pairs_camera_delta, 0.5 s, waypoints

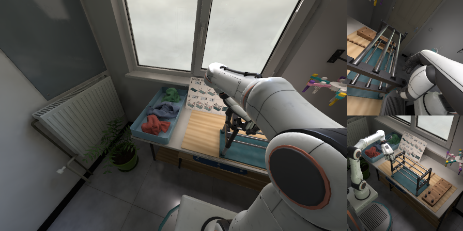R 328 59 581, 12 78 61, 84 25 -48, 66, tips 22 23 176, 33 110 178, 9 110 178, -14 57 94, -30 55 84. Base. Camera 731, 0 -73 -68

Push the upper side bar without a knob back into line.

position x=+10 y=+4 z=-5 grip=-1 thumb thumb_x=+0 thumb_y=+0 thumb_z=+0 middle middle_x=+0 middle_y=+1 middle_z=+0 ring ring_x=+0 ring_y=+0 ring_z=+0 little little_x=+1 little_y=+0 little_z=-1 | base forward=+0 left=+0 turn_left=+0.0
